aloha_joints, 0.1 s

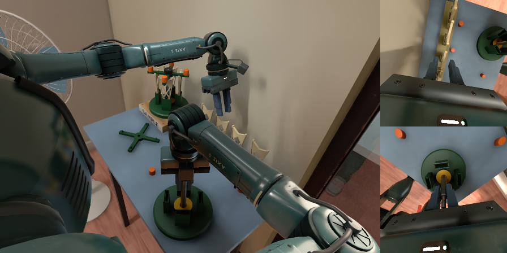R joints 72 15 -89 106 -108 91 35, 358 10 927, 0 0 -100, 82 -57 0, 15. L joints 73 20 -61 52 -97 88 -64, 610 126 987, -1 -36 -93, -100 3 0, 26. Torso joints 454. Base. Camera 120 -270 1430, 51 58 -64, 77 -63 4
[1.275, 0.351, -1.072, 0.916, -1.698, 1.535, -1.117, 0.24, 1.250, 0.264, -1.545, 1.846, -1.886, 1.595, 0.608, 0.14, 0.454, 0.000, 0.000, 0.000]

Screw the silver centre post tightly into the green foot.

[1.275, 0.350, -1.073, 0.912, -1.699, 1.534, -1.120, 0.24, 1.240, 0.263, -1.547, 1.840, -1.896, 1.591, 0.642, 0.08, 0.454, 0.000, 0.000, 0.000]
